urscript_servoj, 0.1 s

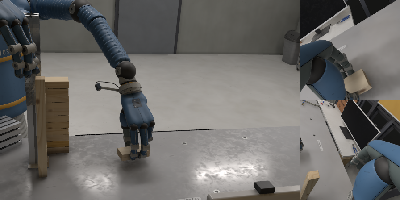R joints 166 18 -5 94 -13 -34 -6, 711 -442 1206, 0 0 -100, 100 0 0, 154, tips 26 -17 196, 37 167 198, 7 168 200, -22 168 194. L joints 103 -13 16 43 -4 -23 -19, 928 -59 809, 4 2 -100, -84 55 -3, 51, tips 26 -33 198, 42 -110 200, 11 -111 199, -19 -68 91. Torso joints 198. Camera 1599 -1174 1555, -45 81 -38, 86 51 8
servoj([2.8973, 0.3155, -0.0828, 1.6396, -0.2343, -0.5865, -0.1040]) # right
rq_move(0) # right
set_thumb([0.026, -0.017, 0.196]) # right
set_index([0.037, 0.167, 0.198]) # right
set_middle([0.007, 0.168, 0.200]) # right
set_ring([-0.022, 0.168, 0.194]) # right
servoj([1.8054, -0.2241, 0.2810, 0.7483, -0.0619, -0.3983, -0.3347]) # left
rq_move(170) # left
set_thumb([0.026, -0.033, 0.198]) # left
set_index([0.042, -0.110, 0.200]) # left
set_middle([0.011, -0.111, 0.199]) # left
set_ring([-0.019, -0.068, 0.091]) # left
set_torso([0.198])

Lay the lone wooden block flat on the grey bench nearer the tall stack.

servoj([2.8975, 0.3147, -0.0831, 1.6407, -0.2345, -0.5844, -0.1035]) # right
servoj([1.9303, -0.1678, 0.3416, 0.9895, -0.0636, -0.3145, -0.3938]) # left
rq_move(195) # left
set_thumb([0.028, -0.060, 0.192]) # left
set_index([0.040, -0.097, 0.197]) # left
set_middle([0.010, -0.098, 0.195]) # left
